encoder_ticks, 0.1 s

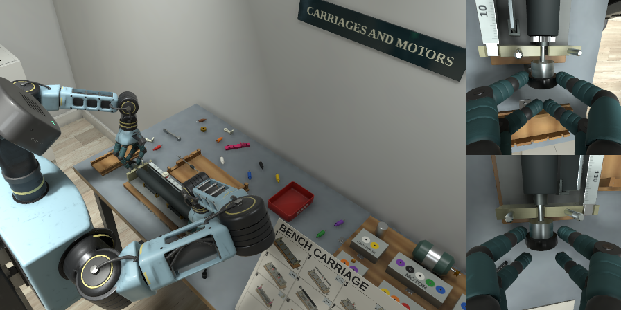R joints 110 31 -127 115 -95 55 -98, 436 -97 71, 17 6 -98, 99 -1 17, 34, tips 19 -26 131, 19 24 131, -19 23 131, -19 -23 131. L joints 89 64 -103 96 -81 84 -149, 435 315 78, -21 -9 -97, -98 0 21, 28, tips 19 21 130, 19 -24 131, -19 -7 126, -19 7 126. Torso joints 704. Base. Camera -60 -666 1039, 54 52 -66, 71 -71 3
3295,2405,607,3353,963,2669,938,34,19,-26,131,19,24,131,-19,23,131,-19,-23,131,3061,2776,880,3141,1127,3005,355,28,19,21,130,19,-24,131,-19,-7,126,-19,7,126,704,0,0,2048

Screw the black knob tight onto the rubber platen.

3270,2413,553,3542,454,2752,1324,31,19,-23,131,19,24,131,-19,24,131,-19,-23,131,3020,2573,859,2820,1261,3213,256,13,18,11,127,16,-6,126,-19,-6,126,-19,6,126,703,0,0,2048
